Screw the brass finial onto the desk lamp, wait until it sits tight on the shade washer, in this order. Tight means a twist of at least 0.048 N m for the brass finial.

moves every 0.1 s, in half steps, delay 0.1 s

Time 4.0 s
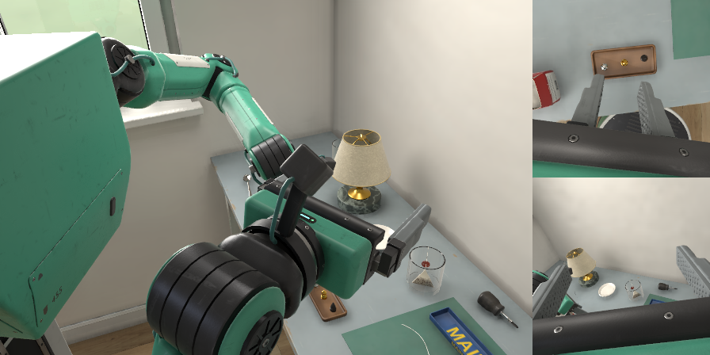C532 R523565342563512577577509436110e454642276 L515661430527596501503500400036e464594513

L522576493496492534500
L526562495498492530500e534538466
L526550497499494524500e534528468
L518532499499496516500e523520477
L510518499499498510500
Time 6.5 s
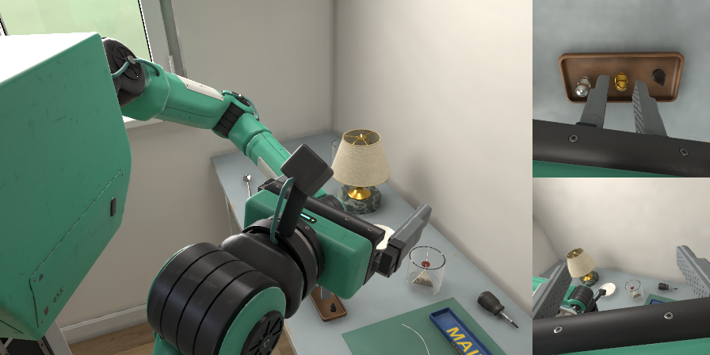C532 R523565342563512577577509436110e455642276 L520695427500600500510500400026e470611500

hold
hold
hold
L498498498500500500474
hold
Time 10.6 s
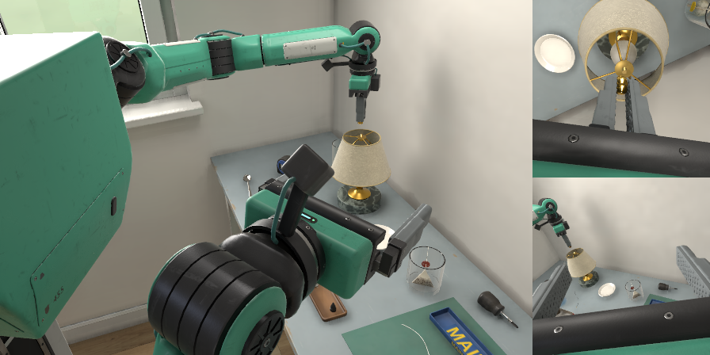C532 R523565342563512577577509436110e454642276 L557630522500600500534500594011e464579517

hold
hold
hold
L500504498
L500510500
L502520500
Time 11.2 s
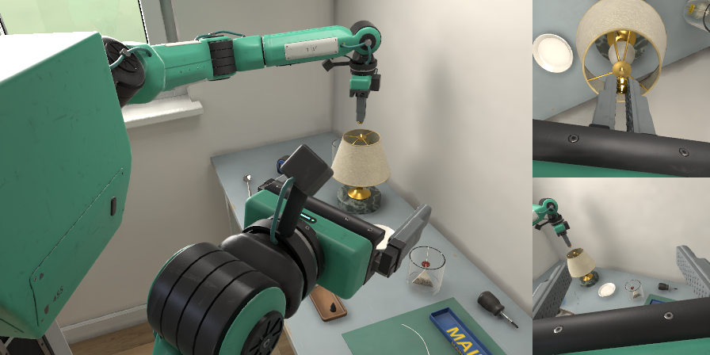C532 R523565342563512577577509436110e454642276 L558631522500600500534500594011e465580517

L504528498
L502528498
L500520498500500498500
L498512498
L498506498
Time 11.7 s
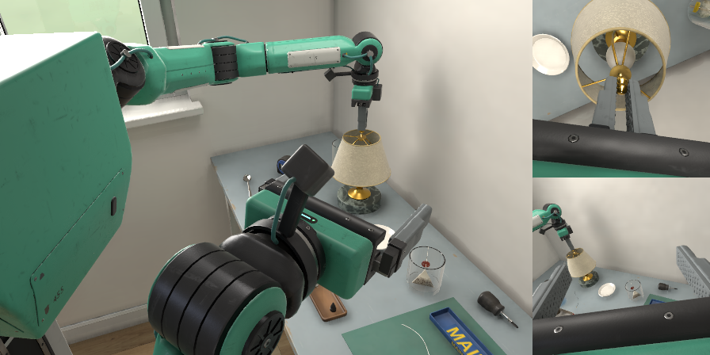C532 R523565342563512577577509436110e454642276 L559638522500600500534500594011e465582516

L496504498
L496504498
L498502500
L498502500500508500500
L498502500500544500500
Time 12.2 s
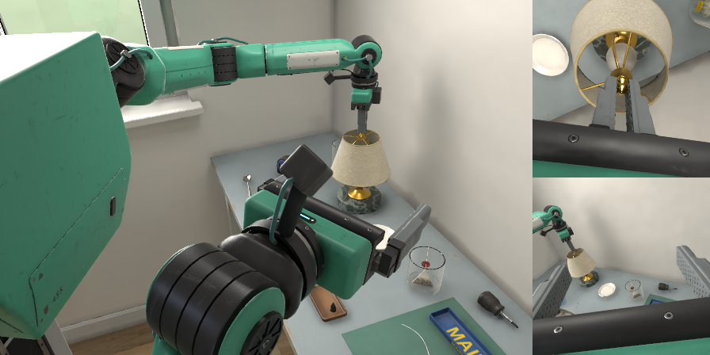C532 R522565342563511577577509436110e454642276 L559639522500600500535500594011e465582516

L498502500500586500500
L498502500500606500500
L498502498500610500500
L498502498500610498500
L498502498500610498500
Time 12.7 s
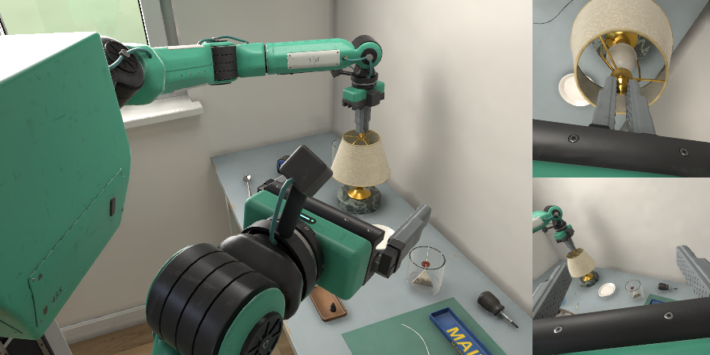C532 R522565342563512577577509436110e454642276 L559639522500600500593500538011e465581516

L498502498500612500500
L498502500500612500500
L498502498500610498500
L498502498500612498500
L498502500500610498500
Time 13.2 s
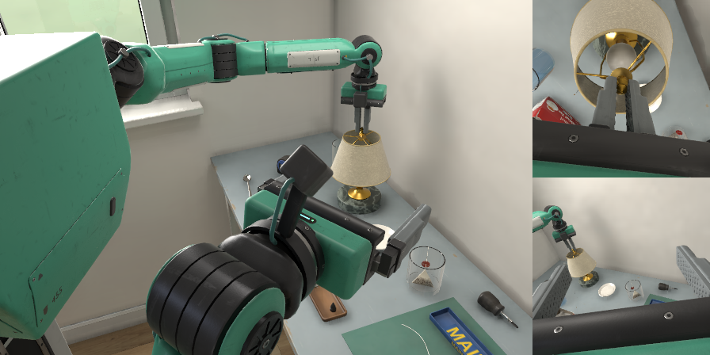C532 R523565342563511577577509437110e454642276 L558639522500600500580500440011e466580517

L498502500500610498500
L498502500500610498500
L498502500500610500500
L498502500500612500500
L498502500500610498500
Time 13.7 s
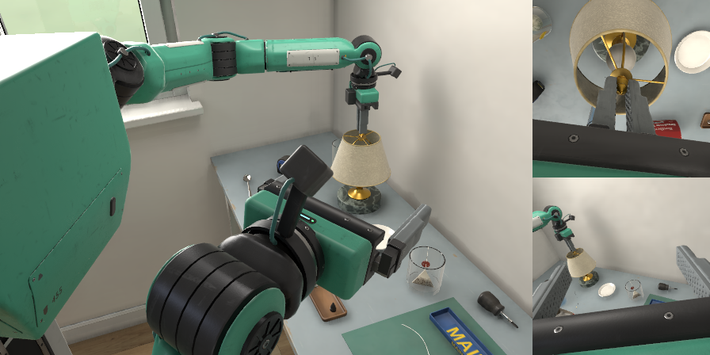C532 R523565342563512577577509436110e454642276 L558639522500600500491500400011e466579517

L498502500500610498500
L498502500500612498500
L498502500500610500500
L498502500502610500500
L498502500502610498500
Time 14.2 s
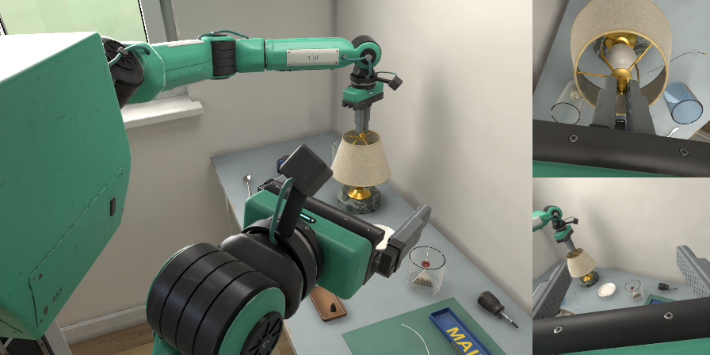C532 R523565342563512577577509436110e454642276 L558639522500600499410500456011e465578517

L498502500500612498500
L498502500500612500500
L498502500500610500500
L498502500500610500500
L498502500502610500500
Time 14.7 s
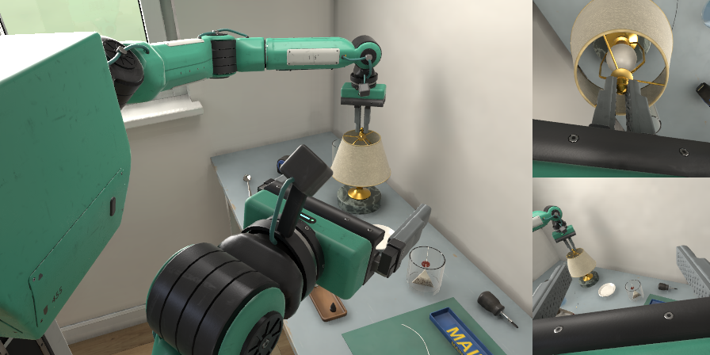C532 R523565342563512577577509437110e454642276 L559639522500600499416501554011e466577517

L498502500502610498500
L498502500500604498500
L498502500500566500500
hold
hold
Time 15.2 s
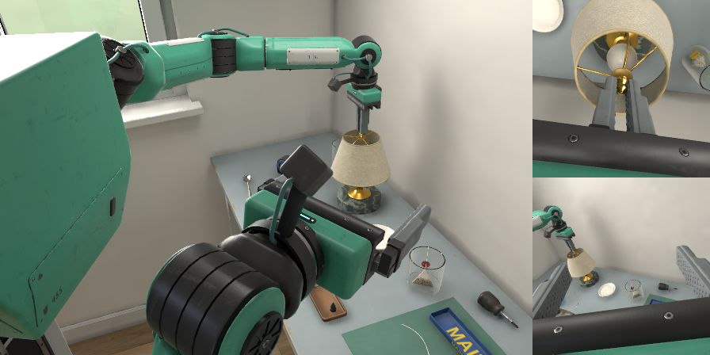C532 R522565342563512577577509436110e454642276 L559640522500600499480501598011e466577517

hold
L498502500502500500515
L498502500502500500510
hold
hold
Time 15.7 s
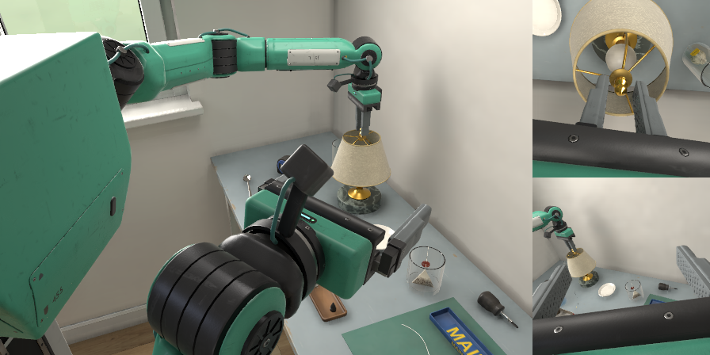C532 R523565342562512577577509437110e454642276 L559640522500600500480500598021e466577517

L496496498500476500500
L496496498500432500500
L498498498500400500500
L498500498500390500500
L498500498500388500500
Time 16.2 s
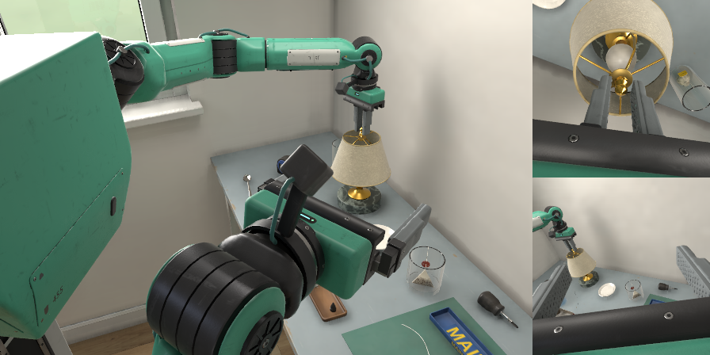C532 R523565342563512577577509436110e454642276 L559640522500600500432500574021e466578517

L496498498500388500500
L496498498500388500500
L496498498500388500500
L498498498500388500500
L498498498500388500500
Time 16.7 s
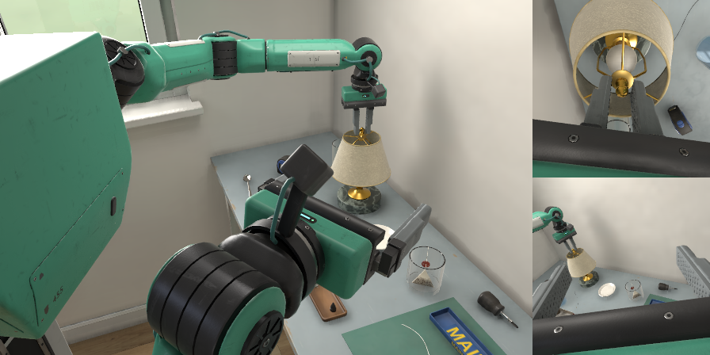C532 R523565342563512577577509436110e454642276 L559641522500600500402500478021e466578517

L498498498500388500500
L498498498500390500500
L496500498500390500500
L496500498500388500500
L498498498500386500500
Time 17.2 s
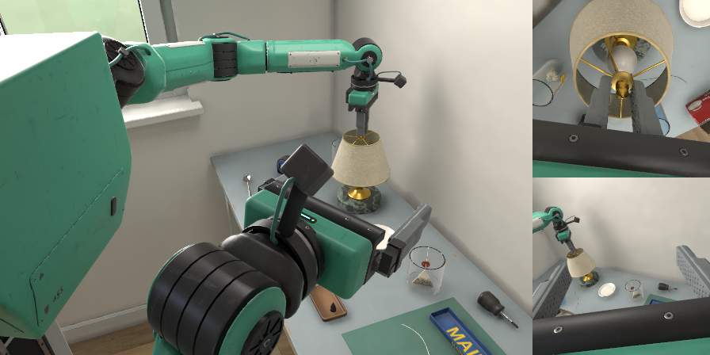C532 R523565342563512577577509437110e454642276 L559641522500600499470499405021e465579517

L498498498500390500500
L496498498502390500500
L496498498502388500500
L496498500500386500500
L498500498498388500500
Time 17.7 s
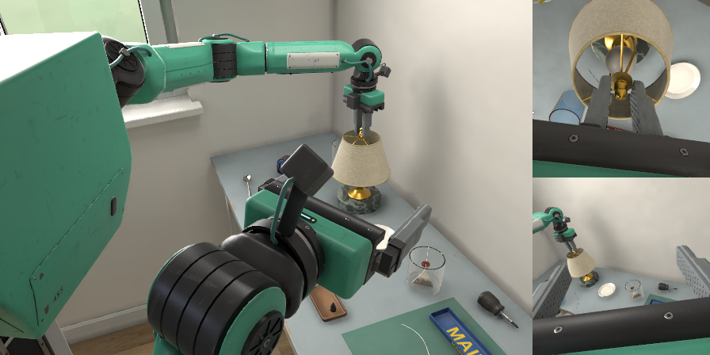C532 R523565342563512577577509437110e454642276 L559641522500600500568500427021e465580517

L498498498500388500500
L498498498500388502500
L496498498500390502500
L496498500500390500500
L496498500500388500500
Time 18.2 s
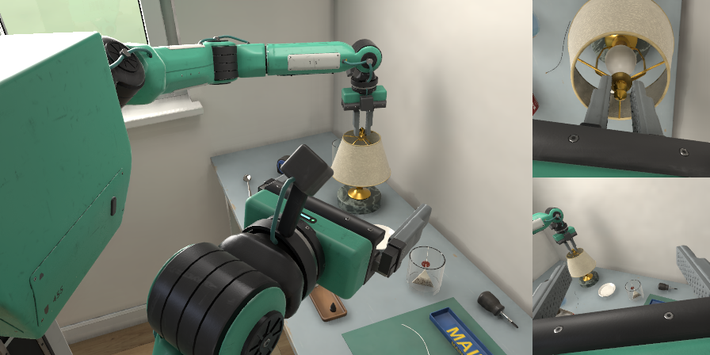C532 R523565342563512577577509436110e454642276 L559642522500600500598500522021e465581516

L496498498500388500500
L498498498500388500500
L498498498500388500500
L498500498500414502500
L496498498500458502500
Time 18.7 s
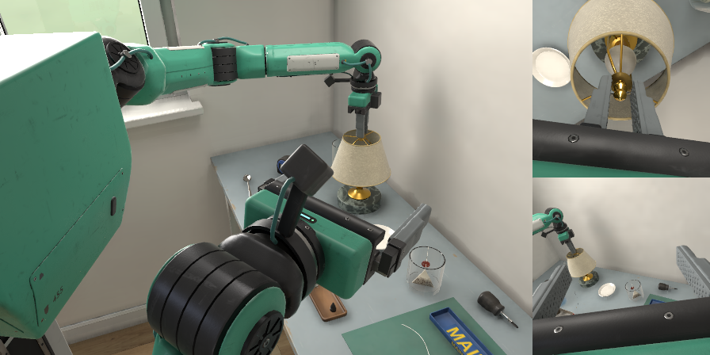C532 R523565342563512577577509436110e454642276 L559642522500600500532500595021e465583516

hold
hold
hold
L498498498
L498498498500500498489
hold
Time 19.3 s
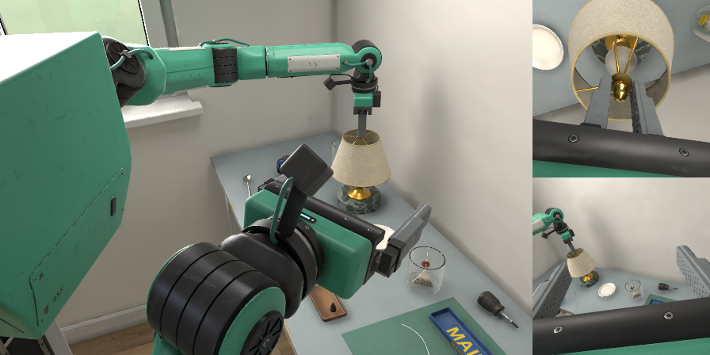C532 R523565342563512577577509436110e454642276 L559642522500600500522500598013e465583516

hold
hold
L496496500500508500500
L498496500500546500500
L498496500500588500500
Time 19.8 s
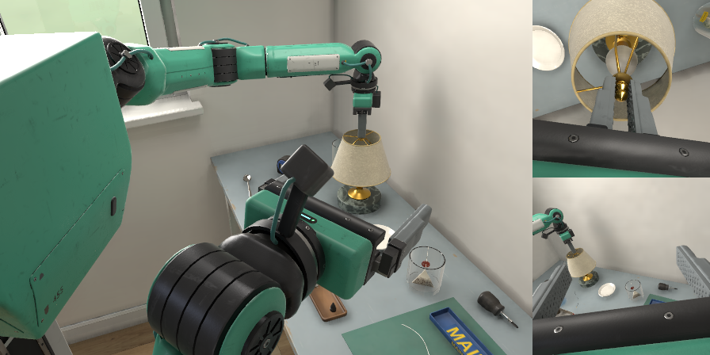C532 R523565342563512577577509436110e454642276 L559642522500600499535501594013e465583516

L498496500502608498500
L498496500502612498500
L498496500502612500500
L498496500500614500500
L498496500500614498500
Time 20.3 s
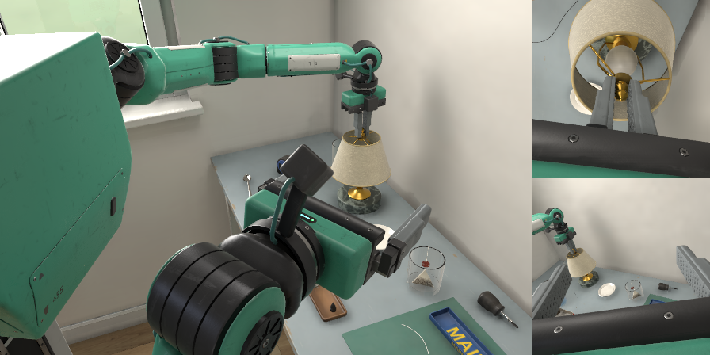C532 R523565342563512577577509436110e454642276 L559642522499600499598501518013e466581516

L498496500500612498500
L498496500502610498500
L498496500500612498500
L498498500500612498500
L498498500500612498500
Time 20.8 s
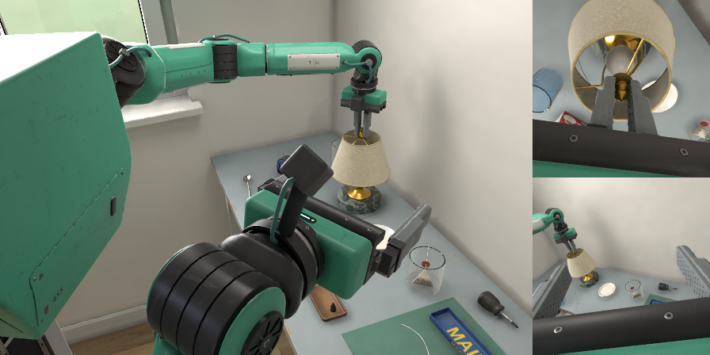C532 R523565342563512577577509437110e454642276 L558642522500600499564500424013e466580516

L498498500500612498500
L498498500500612498500
L498498500500612498500
L498498500502612498500
L498498500502612498500
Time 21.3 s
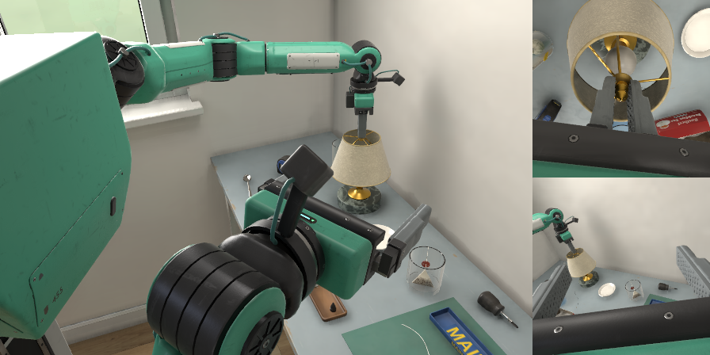C532 R523565342563512577577509436110e454642276 L558643522500600500466500406013e465579517

L498498498500612500500
L498498498500612500500
L498498498500612498500
L498498498500612498500
L498498498500612500500
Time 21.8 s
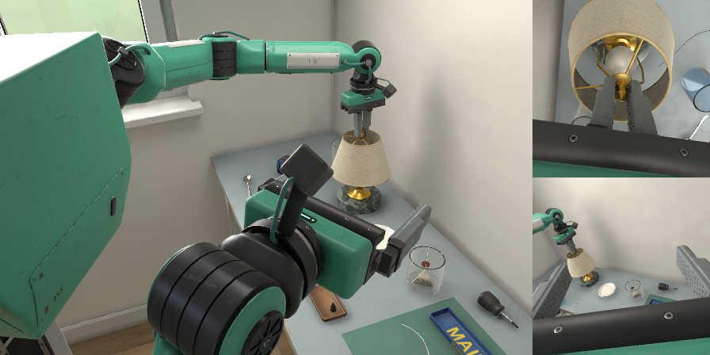C532 R523565342562512577577509437110e454642276 L558643522500600500402500482013e465578517

L498498498500612500500
L498498498500612500500
L498498498500612498500
L498498498500612498500
L498498500502612498500
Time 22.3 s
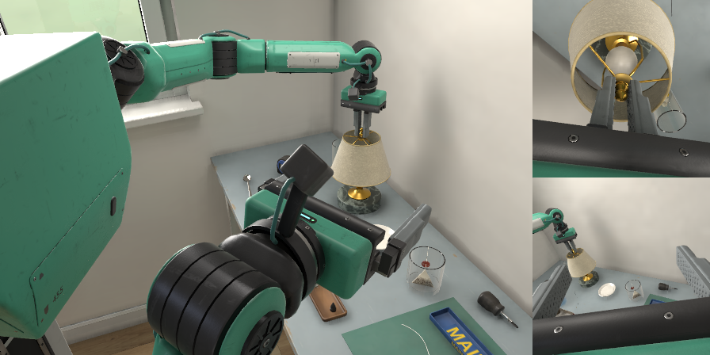C532 R523565342563512577577509437110e454642276 L559643522500600499436501577013e466578517

L498498500502604500500
L498498500500566500500
L498498498500524500500
hold
hold
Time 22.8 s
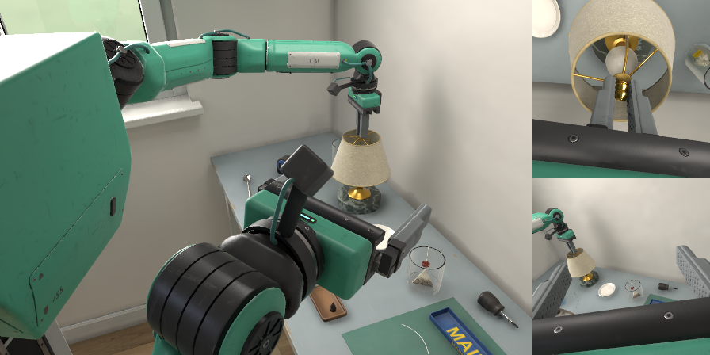C532 R523565342563512577577509436110e454642276 L559643522500600500480500598013e466578517

L498496498500500500515
L498496500500500500508
hold
hold
L496498498500474500500
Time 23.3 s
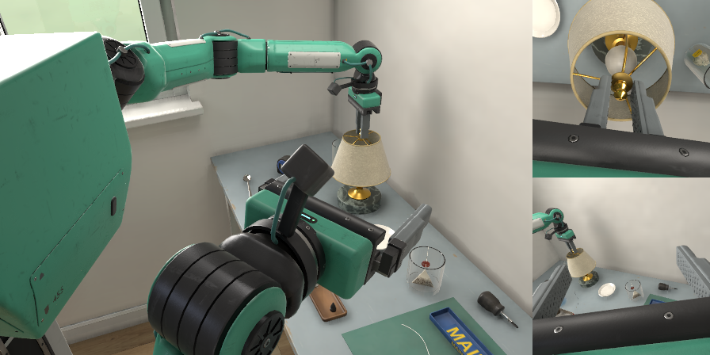C532 R523565342563512577577509436110e454642276 L559643522500600500480500598021e466578517

L496498498500430500500
L498496498500400500500
L498496498500388500500
L496498498500388500500
L496498498500388500500
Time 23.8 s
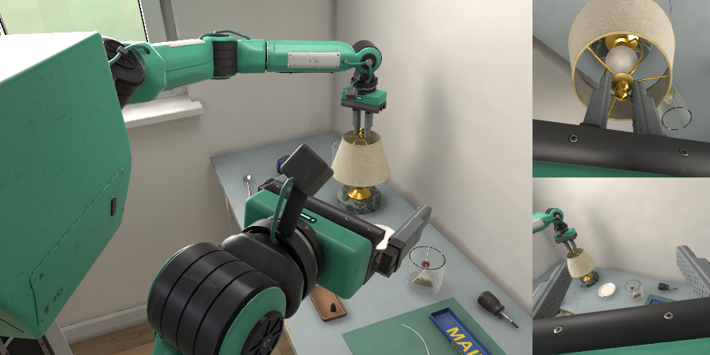C532 R523565342563512577577509436110e454642276 L559643522500600499413500549021e466578517

L498496498500388500500
L498496498500388500500
L498496498500388500500
L498496498500388500500
L496498498500390500500
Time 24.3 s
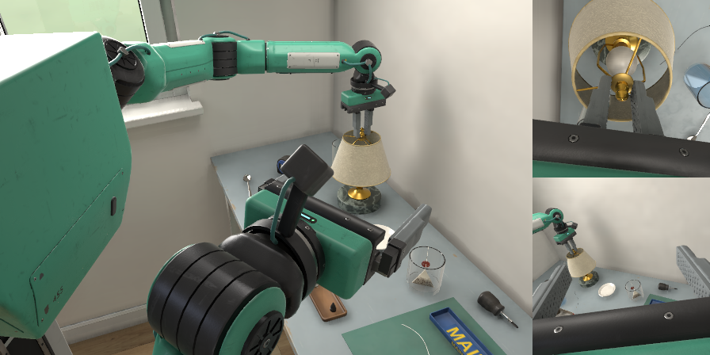C532 R523565342563512577577509436110e454642276 L559642522500600500414500448021e466579517

L496498498500390500500
L498496498500388500500
L498496498500388500500
L498496498500388500500
L496498498500390500500
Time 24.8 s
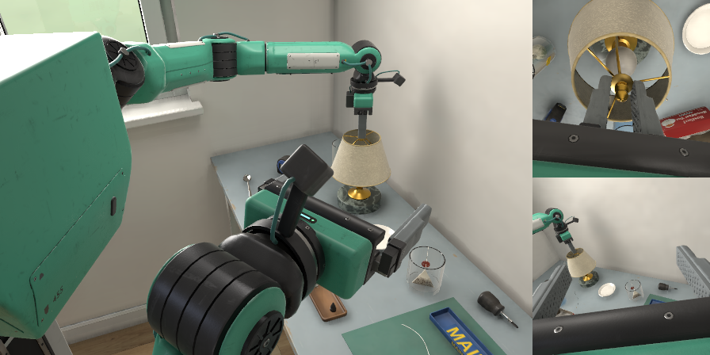C532 R523565342563512577577509436110e454642276 L559642522500600500501500400021e465579517

L496498498500388502500
L498496500500386502500
L498496500500388500500
L496498498500388500500
L496496498500388500500
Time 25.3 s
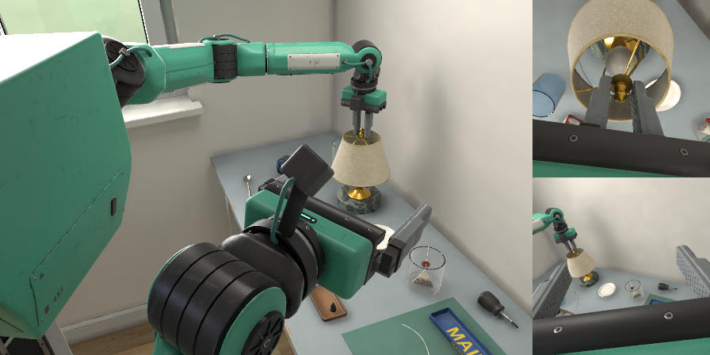C532 R523565342563512577577509436110e454642276 L559643522500600499587500451021e465580516

L498496498500390500500
L498496498500388500500
L496498498500388502500
L496498498500388502500
L498496500500388500500
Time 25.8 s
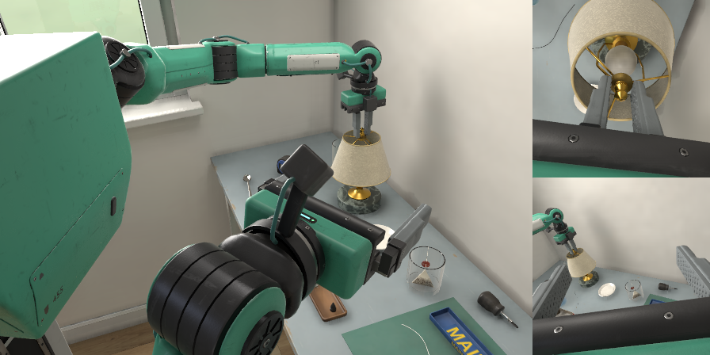C532 R523565342563512577577509436110e454642276 L559642522500600499586500551021e465581516

L498496500500390500500
L496496498500388500500
L496496498500412500500
L498496498500458500500
hold
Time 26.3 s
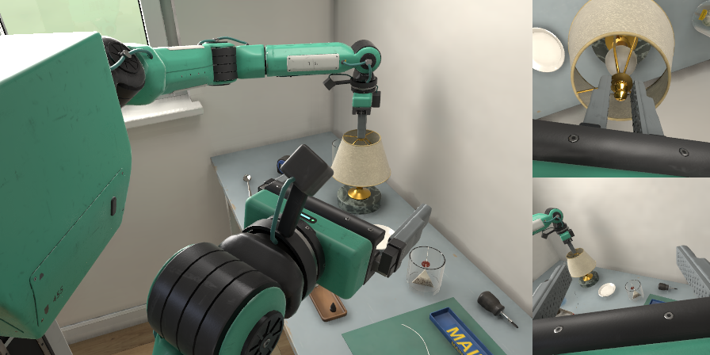C532 R523565342563512577577509437110e454642276 L559642522500600500522500598021e465582516

hold
L496498498500500500500
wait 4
L496496498
hold
hold
hold
L498496498500500500488
hold
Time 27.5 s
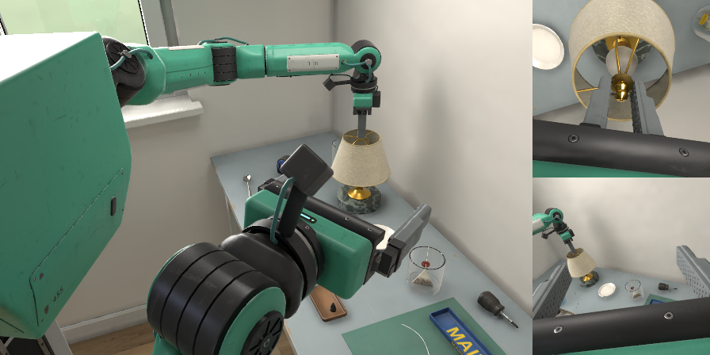C532 R523565342563512577577509436110e454642276 L558642522500600500522500598021e465582516

hold
hold
L496498498500526500500
L496498498500570500500
L496498498500600500500
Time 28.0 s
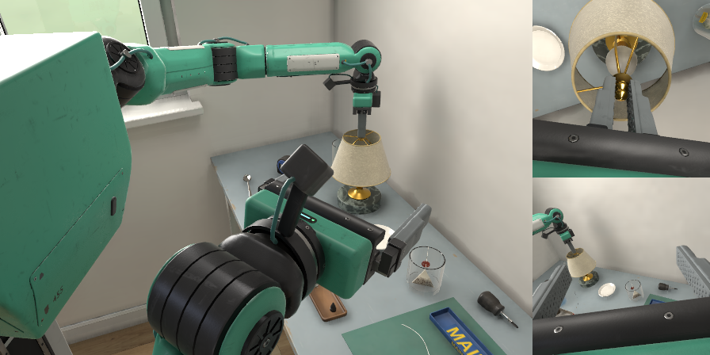C532 R523565342563512577577509437110e454642276 L558642522500600500536500593013e465582516

L496498498500610500500
L496498498500614498500
L496498498500614498500
L496498498500612500500
L496498498500612500500
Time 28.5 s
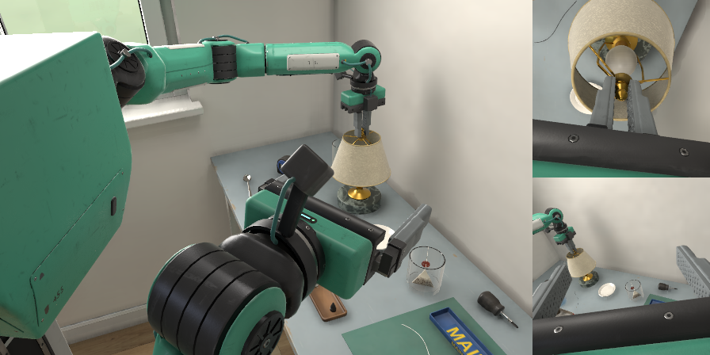C532 R523565342563512577577509436110e454642276 L558642522500600499598500517013e465581516

L496498498500612498500
L496498498500612498500
L496498498502610500500
L496498498502612500500
L496498498500614500500
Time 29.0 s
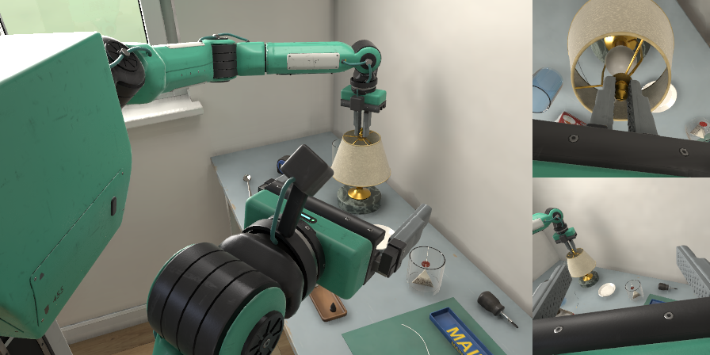C532 R523565342563512577577509436110e454642276 L559642522500600500565500424013e465580517

L496498498500612500500
L496498498500612500500
L496498498500612500500
L496498498500612500500
L496498498500612500500
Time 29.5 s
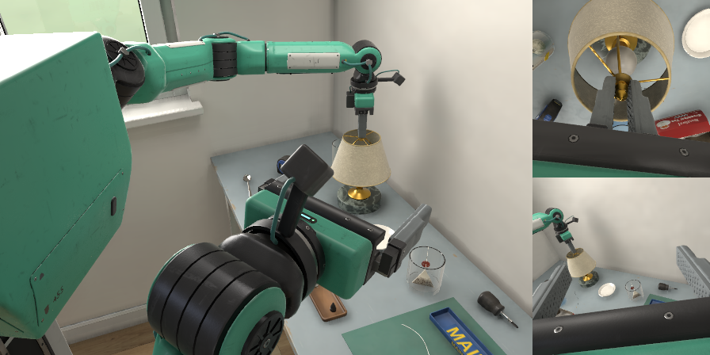C532 R523565342563512577577509436110e454642276 L559642522500600500466500406013e465579517

L496498498500610500500
L496498498500612500500
L496498498498612500500
L496498498498612500500
L496498498500612500500
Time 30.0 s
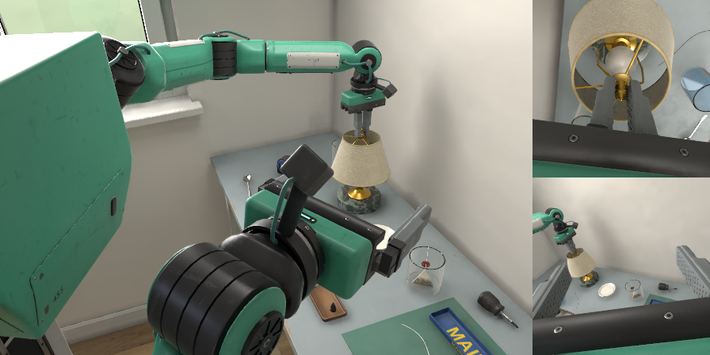C532 R523565342563512577577509436110e454642276 L558642522500600500402500482013e465578517

L496498498500612498500
L496498498500612500500
L496498498500612500500
L498498498500612500500
L498498498500612500500
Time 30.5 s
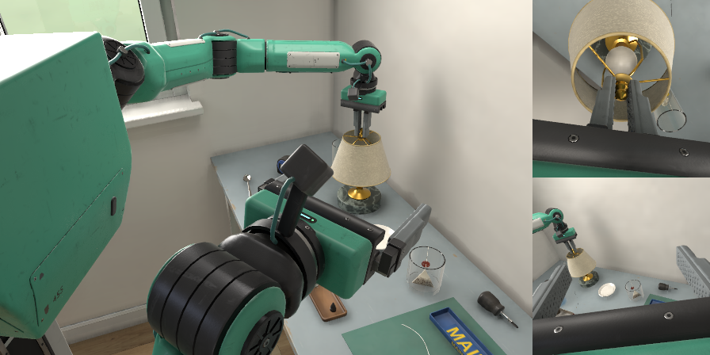C532 R523565342563512577577509437110e454642276 L558642522500600499435501576013e466577517

L498498498500586498500
L498498498500542498500
hold
hold
L498498498500500500515
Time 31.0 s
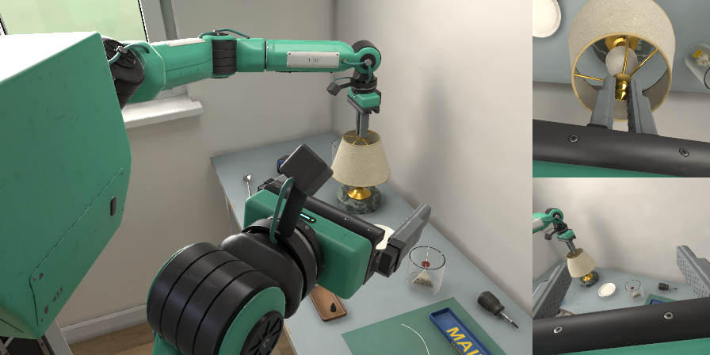C532 R523565342563512577577509437110e454642276 L558642522500600499480501598013e465577517

L498498498500500500508
hold
L496496500
L496496500500492500500
L496496498500454500500
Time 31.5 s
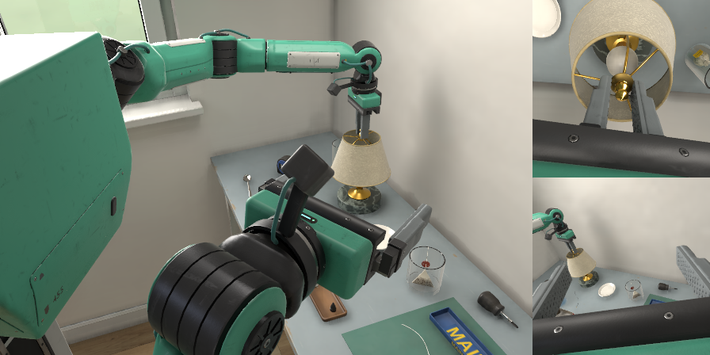C532 R523565342563512577577509436110e454642276 L558643522500600499480501598021e466577517

L498496498500412500500
L498496498500392500500
L498496498500388500500
L496498498500388500500
L496498500500388500500
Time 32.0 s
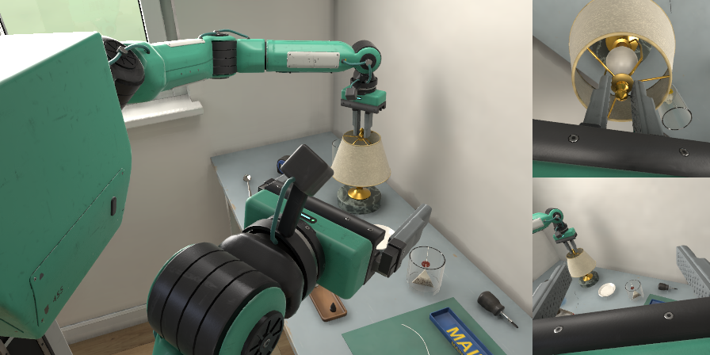C532 R523565342563512577577509436110e454642276 L559642522500600499413501549021e465578517

L498496500500388502500
L498496498500388502500
L498496498500388500500
L498496498500388500500
L496496498500388500500
